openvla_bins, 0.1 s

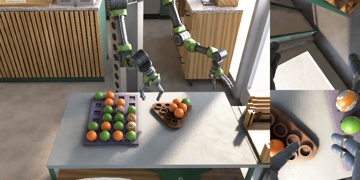R 89 43 1474, -2 90 43, -98 -11 17, 61, tips 0 -39 145, 12 39 147, -12 39 147. L 609 -17 1848, 36 92 12, -50 8 86, 126, tips 0 75 145, 12 -74 147, -12 -74 147. Camera 1781, -1 -81 -59

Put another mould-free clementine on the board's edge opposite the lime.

111 126 132 128 134 132 124 128 128 128 128 128 128 128 128 128 128 128 128 128 128 128 255 128 128 128 128 128 128 128 128 128
